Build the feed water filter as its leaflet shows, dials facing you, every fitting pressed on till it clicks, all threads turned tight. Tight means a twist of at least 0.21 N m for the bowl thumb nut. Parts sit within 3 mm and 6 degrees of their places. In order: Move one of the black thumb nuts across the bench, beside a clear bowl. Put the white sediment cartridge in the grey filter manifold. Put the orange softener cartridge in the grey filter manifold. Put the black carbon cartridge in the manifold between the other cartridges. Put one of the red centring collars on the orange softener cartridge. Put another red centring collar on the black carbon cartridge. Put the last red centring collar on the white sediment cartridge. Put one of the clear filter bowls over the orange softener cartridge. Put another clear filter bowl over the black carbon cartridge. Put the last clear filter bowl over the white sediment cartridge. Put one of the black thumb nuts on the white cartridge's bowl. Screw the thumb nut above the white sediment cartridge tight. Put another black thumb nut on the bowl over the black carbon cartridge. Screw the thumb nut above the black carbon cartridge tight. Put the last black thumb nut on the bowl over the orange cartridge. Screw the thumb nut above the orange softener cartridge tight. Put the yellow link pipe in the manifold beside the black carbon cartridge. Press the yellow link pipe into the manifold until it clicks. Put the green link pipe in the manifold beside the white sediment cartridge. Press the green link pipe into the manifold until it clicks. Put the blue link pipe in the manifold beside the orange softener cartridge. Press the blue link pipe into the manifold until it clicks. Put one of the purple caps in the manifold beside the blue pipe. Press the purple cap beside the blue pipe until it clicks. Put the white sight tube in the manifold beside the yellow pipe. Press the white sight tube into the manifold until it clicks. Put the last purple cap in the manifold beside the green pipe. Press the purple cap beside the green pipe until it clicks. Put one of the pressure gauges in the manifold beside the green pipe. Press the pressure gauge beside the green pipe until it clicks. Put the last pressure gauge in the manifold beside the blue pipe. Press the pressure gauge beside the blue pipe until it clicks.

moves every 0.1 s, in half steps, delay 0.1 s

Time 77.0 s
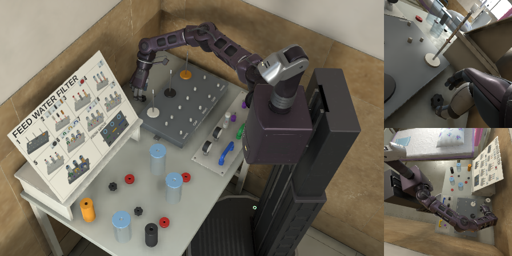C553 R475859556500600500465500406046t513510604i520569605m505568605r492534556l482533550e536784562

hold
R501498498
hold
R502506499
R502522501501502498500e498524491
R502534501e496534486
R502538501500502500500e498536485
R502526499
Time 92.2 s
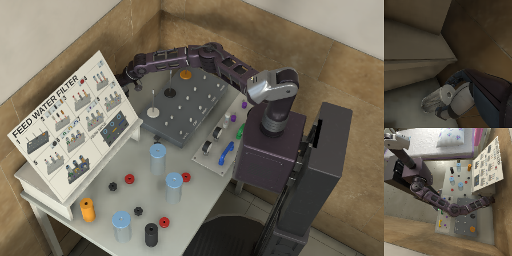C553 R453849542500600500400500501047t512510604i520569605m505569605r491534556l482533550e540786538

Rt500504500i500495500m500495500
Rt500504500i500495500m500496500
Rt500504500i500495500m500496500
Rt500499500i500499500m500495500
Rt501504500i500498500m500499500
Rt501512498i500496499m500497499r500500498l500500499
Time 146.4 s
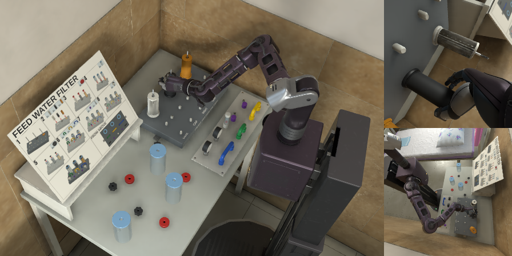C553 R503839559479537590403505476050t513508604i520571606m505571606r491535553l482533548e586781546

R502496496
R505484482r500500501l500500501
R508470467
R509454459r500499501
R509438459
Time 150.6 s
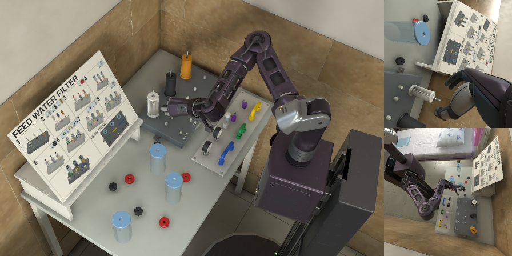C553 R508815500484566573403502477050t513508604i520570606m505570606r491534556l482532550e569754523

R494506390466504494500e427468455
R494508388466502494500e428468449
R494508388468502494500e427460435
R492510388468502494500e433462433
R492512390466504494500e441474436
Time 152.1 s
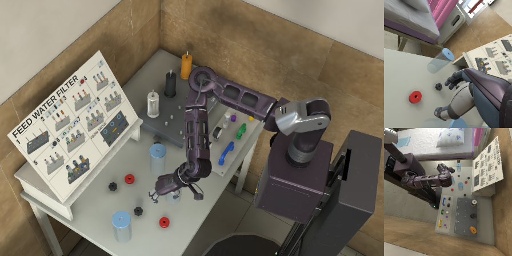C553 R503840425499600507401500484050t513508604i520570606m505570606r491534556l482532550e529767487

R500588478494500500500
R501568488496500500500e510568495
R502540496e510544501
hold
hold
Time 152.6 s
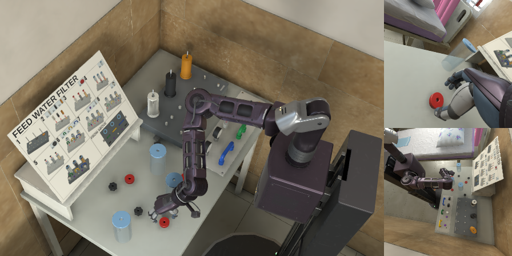C553 R503860419500600500401500484050t513508604i520570606m505570606r491534556l482532550e530786484

hold
R502516498500500502500t500501500
R502530498m500499500e510536501
R502536498e516548505
R500532500e514538503
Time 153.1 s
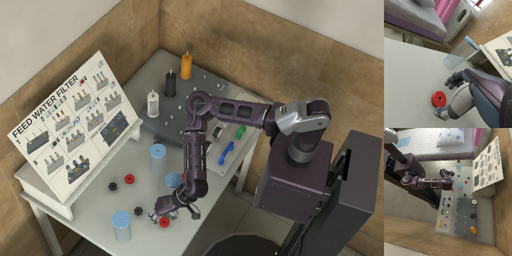C553 R503863419500600500401500484049t513508604i520570606m505570606r491534556l482532550e530789484

R500518498e508520499
R500508498
hold
hold
R502498498
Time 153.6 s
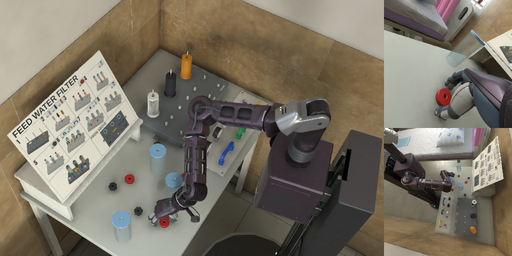C553 R503867419500600500401500484049t513509604i520570606m505570606r491534556l482532550e533795484

Rt500505500i500495500m500494500
hold
Rt500505500i500495500m500494500
Rt500504500i500495500m500494500
Rt500504500i500494500m500494500
Rt500504500i500494500m500494500
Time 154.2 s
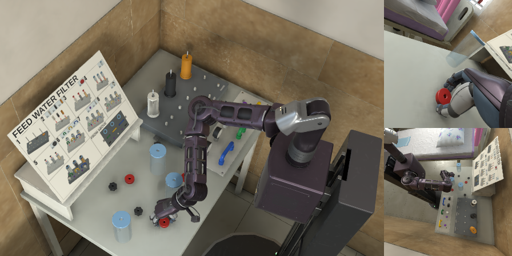C553 R503867419499600500401500484035t513515604i520563606m505561606r491534556l482532550e532795484

Rt500504500i500494500m500494500
Rt499499500i500494500m500499499
Ri500494500
Rt500505499i499498499m500496498
Rt501512499i499498499m500494499r500500498l501501499
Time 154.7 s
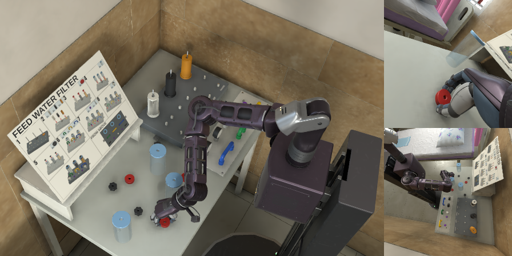C553 R503867419499600500401499484031t512514605i521556606m505558605r491534556l482532550e532795484

Rt502510499i499499499m500495499l501500498
R500486500t501510498i499497499r500500497
R500464502t501510498m500494498l501500498
R500434506r500500498l501500498
R503412512500502500500i500496499r500500498e491436521
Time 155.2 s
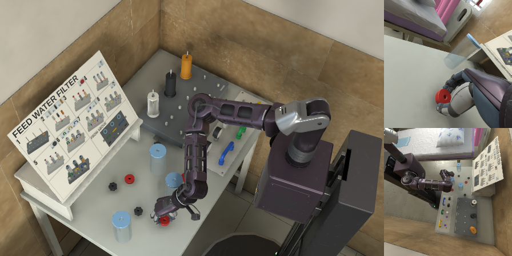C553 R503861420499600500401499484029t513516604i520557605m506557605r492534553l483533547e532791486

R503396520500504500500t500511498i500495499r500500498l500500498e494418528
R504392532500506500500t500512498m499493498r500500498l500500498e498396528
R505394548502506500500t500513498r500500498e511392539
R506402560502508500500i499495499r500500498l500501498
R509412574500512498500r500501498e551438571
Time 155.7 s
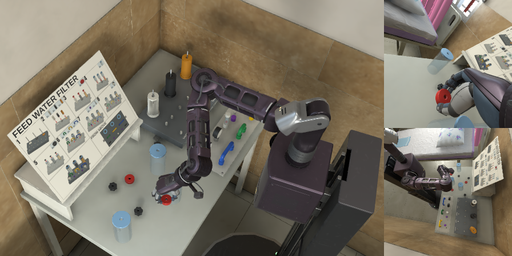C553 R504834429499600500401499489028t513516605i520557605m505557606r492533550l482533545e534767496

R510424586500514498500e563448574
R509434594500514500500
R509444598500514500500
R511452603502516500500m500492497r500501499l500501499
R512460607502516500500
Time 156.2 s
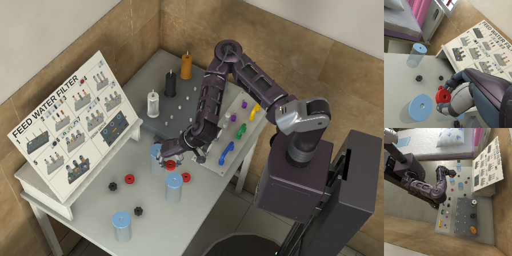C553 R506819451499600500400499500028t513517605i520557605m505557606r492534548l482534544e549758512

R512468609502518498500e600484555
R512476611500518498500e604494549
R510480612500518500500e601500539
R510484612500516500500r499501499
R512488613502516500500
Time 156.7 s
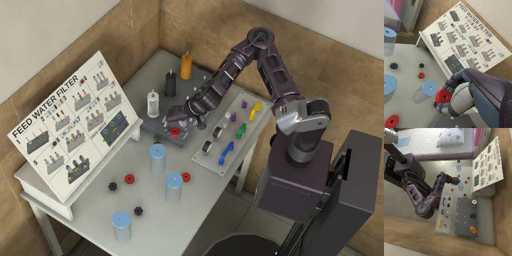C553 R509812480499600500401500515028t513516605i520557605m505557605r492535547l482535543e575755525

R512492613502518500500
R512496615502518500500
R510498614502518500500
R510500616500518500500
R510502614500518500500e544508501
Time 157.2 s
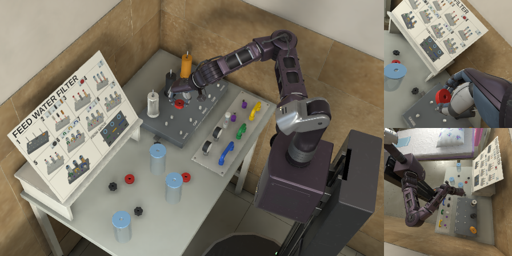C553 R512811509500600500405500530028t513516605i520557605m505557605r491536547l482535543e595761530

R512502613502518500500e534506500
R512500613502518500500
R512502613502518500500
R510504614502518500500
R510504614502516500500
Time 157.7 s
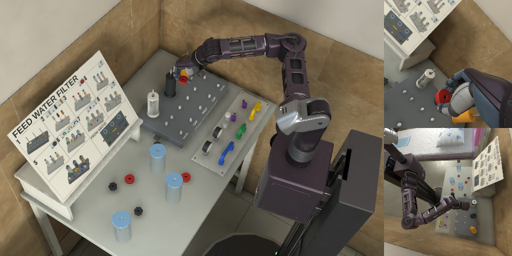C553 R515812542500600500411500546028t513516605i520557605m505557605r491536547l482535543e604764530

R510504614502516500500
R510506616502518500500
R510508614502518500500
R512512611500518500500e458494501
R510514610502518500500
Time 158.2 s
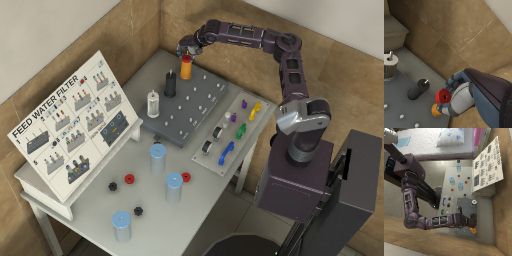C553 R518814569500600500418500557028t513516605i520557605m505557605r491536547l482535543e600764530

R509518598502516500500
R505526574502512500500
R503522542
R501512516
hold
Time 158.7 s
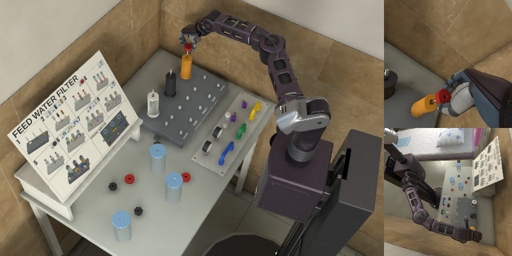C553 R520820588500600500424500565028t513516605i520557605m505557605r491536547l482535543e587766530

R500498496502502502500
hold
hold
R500510496
R498522496
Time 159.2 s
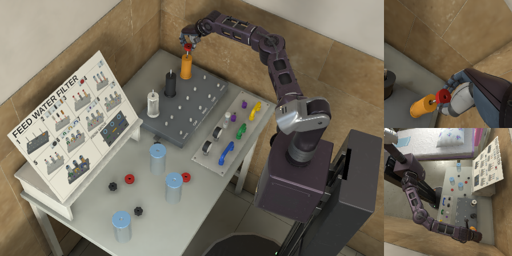C553 R520820588500600501424499565028t513516605i520557605m505557605r491536547l482535543e588766530

R500532496
R500536496
R502544496
R502546498
R502530498
